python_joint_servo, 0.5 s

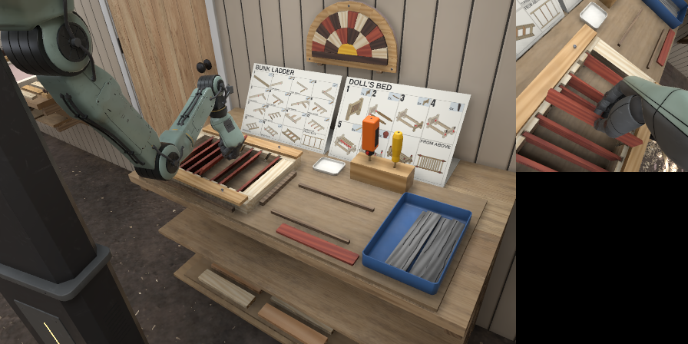R joints -2 20 88 -6 -109 106, 619 22 924, 16 49 -86, -23 -82 -52, 4, tips 19 45 149, 31 67 150, 8 68 151, -13 52 68. Torso joints 767. Camera -413 -659 1642, 73 40 -56, 41 -91 -12
arm.servo_j([-0.031, 0.352, 1.539, -0.110, -1.903, 1.857])
arm.gripper.move(0.004)
arm.move_thumb(0.019, 0.045, 0.149)
arm.move_index(0.031, 0.067, 0.150)
arm.move_middle(0.008, 0.068, 0.151)
arm.move_ring(-0.013, 0.052, 0.068)
torso.move(0.767)

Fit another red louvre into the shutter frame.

arm.servo_j([-0.040, 0.364, 1.481, -0.124, -1.886, 1.878])
arm.gripper.move(0.000)
arm.move_thumb(0.019, 0.053, 0.146)
arm.move_index(0.030, 0.062, 0.149)
arm.move_middle(0.008, 0.065, 0.149)
